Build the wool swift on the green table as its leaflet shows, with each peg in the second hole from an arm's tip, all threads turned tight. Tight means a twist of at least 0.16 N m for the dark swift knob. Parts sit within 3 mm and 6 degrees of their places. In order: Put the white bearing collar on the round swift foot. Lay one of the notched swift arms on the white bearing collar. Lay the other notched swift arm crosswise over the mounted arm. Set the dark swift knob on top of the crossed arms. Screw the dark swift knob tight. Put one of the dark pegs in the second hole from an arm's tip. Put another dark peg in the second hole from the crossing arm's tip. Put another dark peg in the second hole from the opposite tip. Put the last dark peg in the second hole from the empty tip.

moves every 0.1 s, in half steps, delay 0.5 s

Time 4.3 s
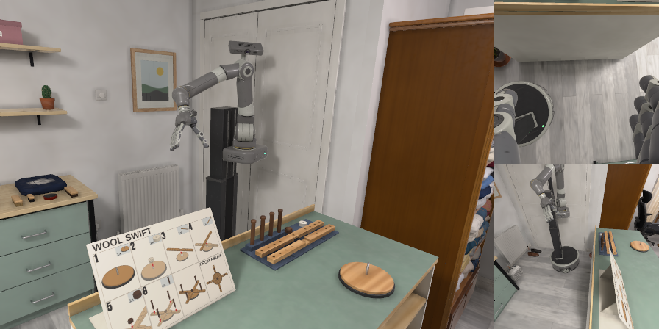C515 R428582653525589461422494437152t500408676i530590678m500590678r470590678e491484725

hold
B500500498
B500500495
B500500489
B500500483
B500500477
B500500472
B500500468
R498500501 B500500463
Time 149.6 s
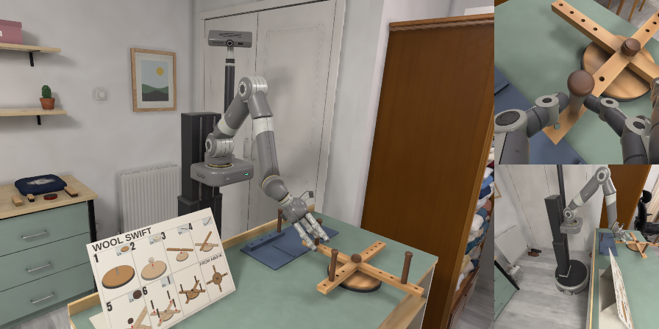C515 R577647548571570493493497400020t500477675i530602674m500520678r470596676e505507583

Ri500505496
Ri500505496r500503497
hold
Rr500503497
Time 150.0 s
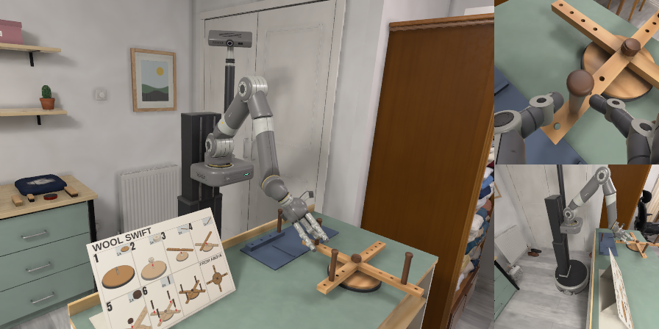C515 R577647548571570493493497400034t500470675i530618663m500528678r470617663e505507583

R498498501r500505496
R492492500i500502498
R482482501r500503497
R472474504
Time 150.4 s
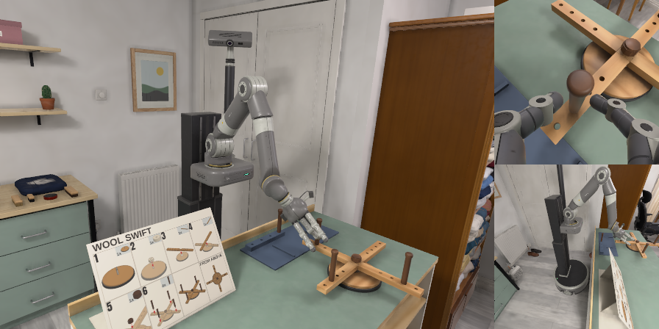C515 R577647548571570493493497400035t500470675i530624658m500528678r470622660e505507583

R464466504i500503497
R456462507500494500500
R449460511500486500500
R437464521502476499500
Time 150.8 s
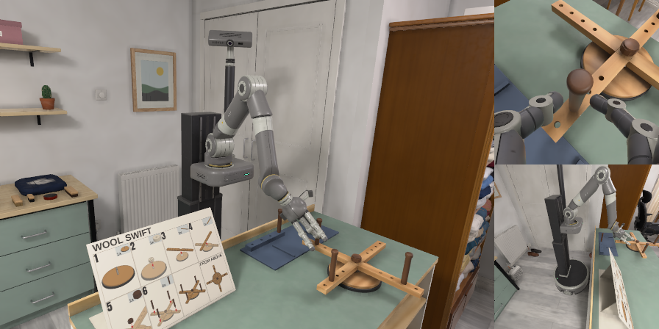C515 R575645548571570493493497400035t500470675i530623659m500528678r470625656e503505584

R428470532504468499500
R429482542504466499500
R434492546504466499500
R442504550504466499500
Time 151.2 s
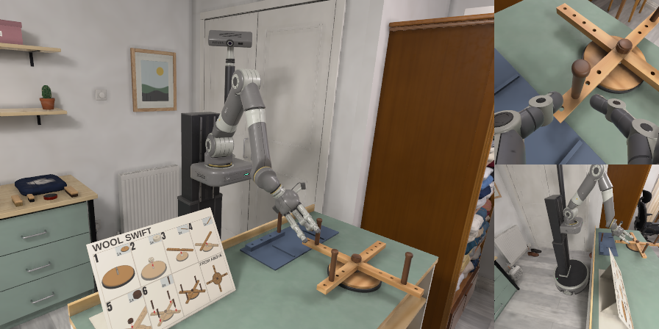C515 R565637550571570496497496400035t500470675i530622659m500528678r470625656e495498589

R445512554504464501500
R450522558504464501500
R455530561504466499500
R463538559502468499500
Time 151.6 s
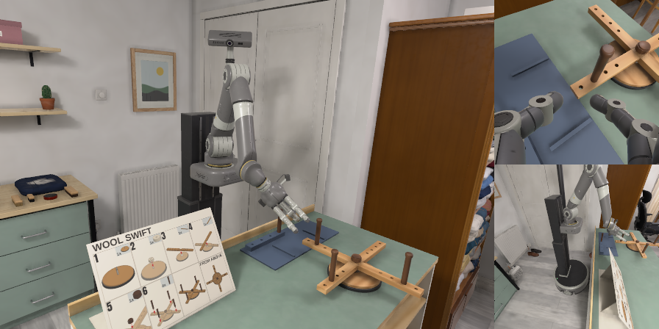C515 R550632559571569514521497402035t500470675i530622659m500528678r470625656e486495591

R470542555502470501500
R482540545502478501500
R493536531502486501500
R502528520
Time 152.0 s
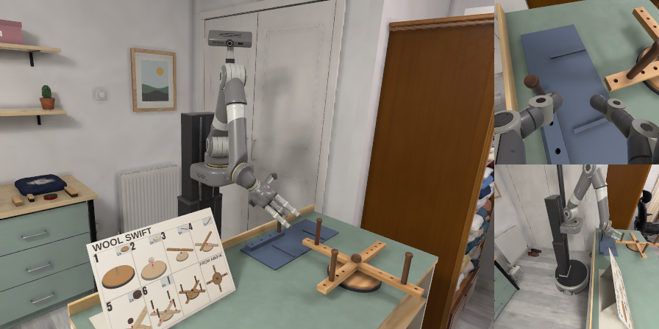C515 R538636573565569532546499411035t500470675i530622659m500528678r470625656e483497586

R507520510
R506512505
hold
hold
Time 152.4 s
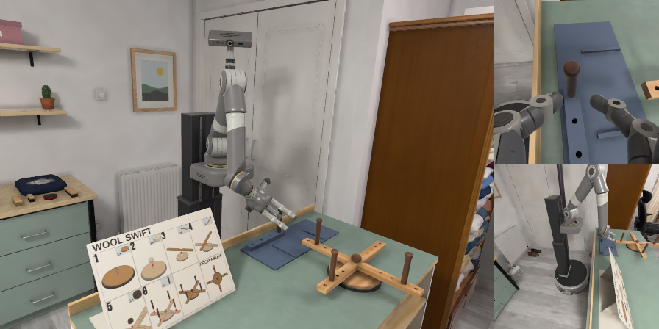C515 R534645583559568544560500420035t500470675i530622659m500528678r470625656e485503579

hold
R506504505t500502500i500503498m500497500
R512512507t500503500i500502498m500495499r500498502
R518518511499498498500t500502500i500502498m500498500r500500501
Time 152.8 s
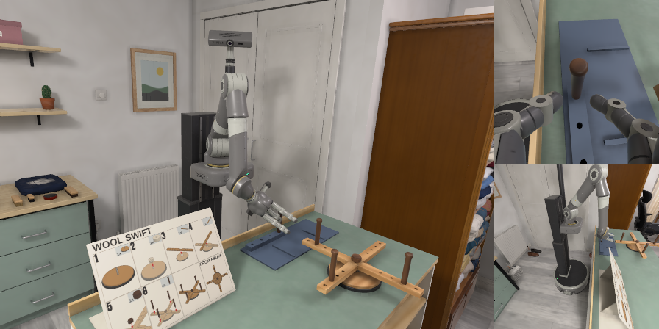C515 R535648584558568544561500420035t500470675i530622659m500528678r470625656e486505577

R523522514t500504499i500499500m500494498r500498502
R521522515t500499500i500501499m500501500r500500499
R516520512498500501500t500504499i500499501m500494499r500499501
R514516511t500499501i500502499m500503502r500503497
R511512509m500502501
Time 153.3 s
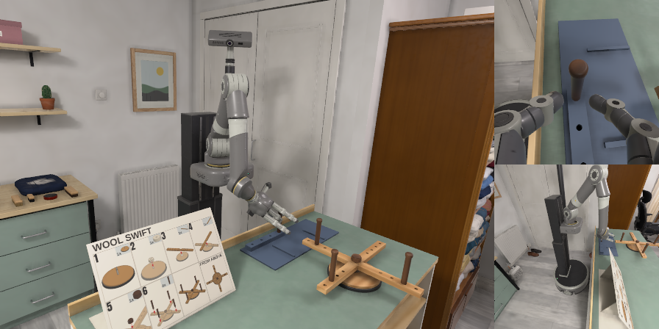C515 R537650585558568544561500421030t500471675i530624658m500525678r470625657e488507575

R506506507r500503497
R502502501r500503497
Rm500501500
Rr500504496
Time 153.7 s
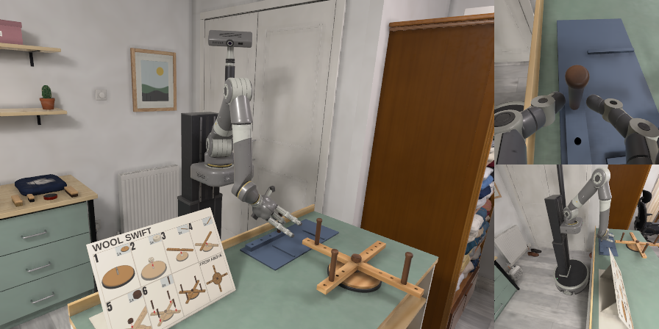C515 R541654588558568545561499421025t500473675i530624657m500522677r470621660e491510572

Rt500504500m500496500r500503497
Rt500505500m500495500
Rt500505500
Rt500505500m500495500r500503497
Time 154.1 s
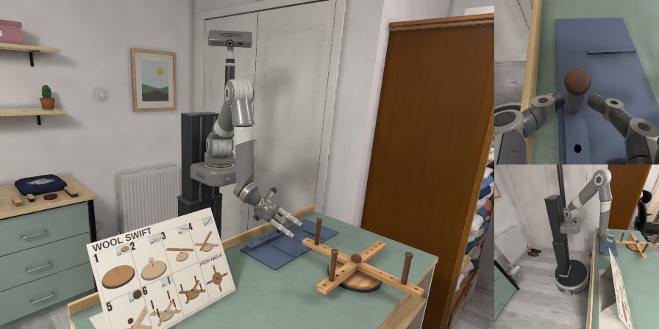C515 R542656589558568544561499421030t500472676i530625657m500525678r470622659e491511572

Rt500505500m500495500
Rt500505500m500495500
Rt500501500m500499500
Rt500504498i500499501m500492497r500503497
Rt500509496i500495504m500485493r500499501
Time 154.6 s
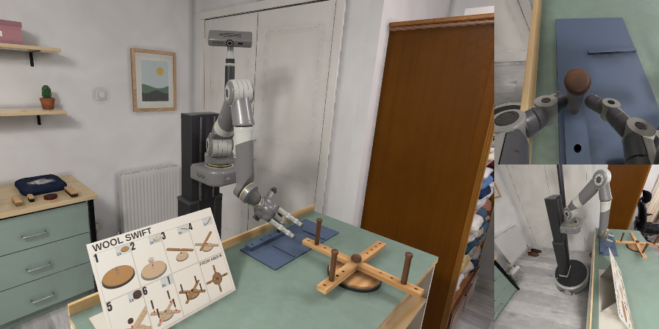C515 R542656589558568544561499421020t500477676i530625657m500520678r470621660e491511572

Rt500513495i500492507m500479491r500495504
R500498500i500492506r500493506
R500486500t500513495i500492506r500492506
R500472500i500492506r500493505
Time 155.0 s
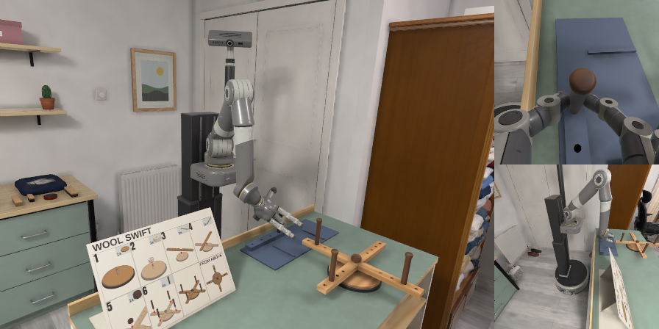C515 R542656589558568544561499421016t500479676i530625657m500518678r470620661e491511572

R501456502i500492505
R505440503i500492505r500499501
R522428504i500492505
R542422508i500492505r500501499
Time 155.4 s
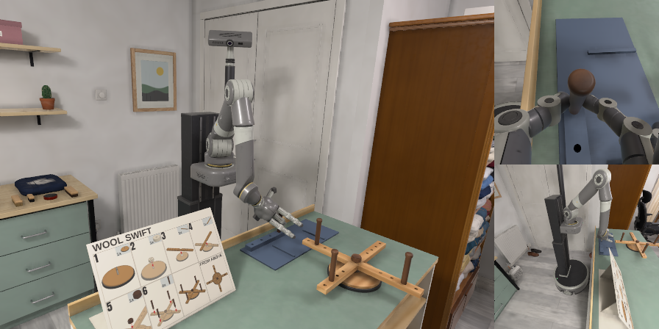C515 R542654589558568544561499421013t500480675i530615664m500517677r470614666e491510573

R565426510i500492505
R581436505502502499500
R591452498502508499500i500497501r500497502
R597464490500516500500
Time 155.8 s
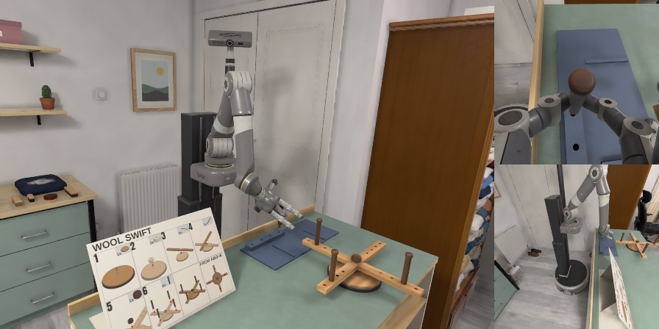C515 R544642589558569544561499421013t500480675i530606671m500517677r470608671e489500584

R599474483499524498500
R600482477499528498500i500497501
R597490467499530498500
R596496459499534498500
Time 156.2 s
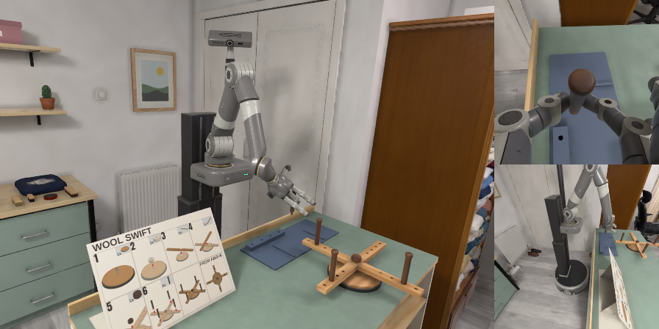C515 R561627591559569543559500419013t500480675i530599675m500517677r470607671e491493597

R593502454499534498500
R592508450499534498500
R588512445498534499500
R587516441498534501500
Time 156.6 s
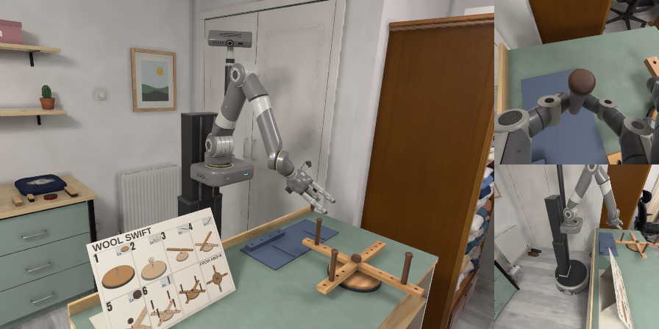C515 R584623585566569531542500409013t500480675i530596676m500517677r470604673e497493600

R583520440498532501500
R581522436498528499500
R579526435498522499500
R576530434498516499500
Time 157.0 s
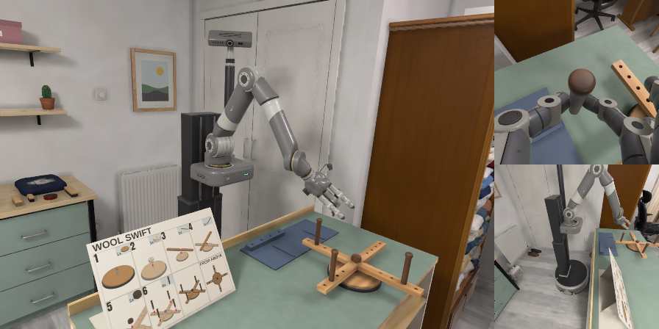C515 R605624574572568514519501402013t500480675i530595676m500517677r470604673e506498598

R570532440
R558530450498504501500
R541528461
R526526474
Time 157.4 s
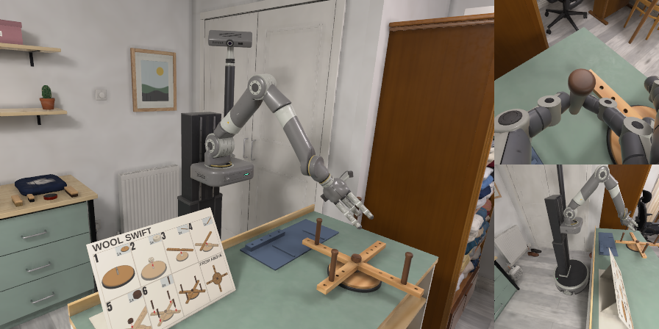C515 R624629561573568500499501400013t500480675i530595676m500517677r470604673e517507594

R513526486
R502524493
hold
R498504499
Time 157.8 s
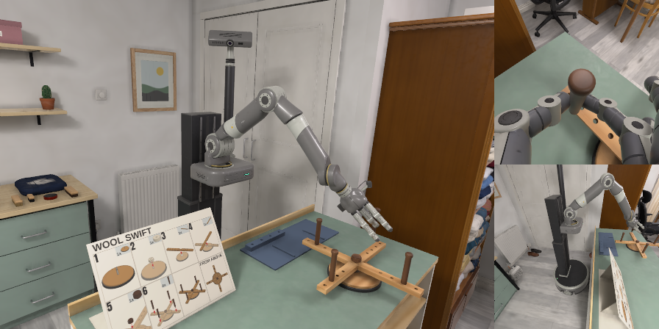C515 R637635550573569497496501400013t500480675i530595676m500517677r470604673e526519589

hold
hold
hold
R499504498498500499500
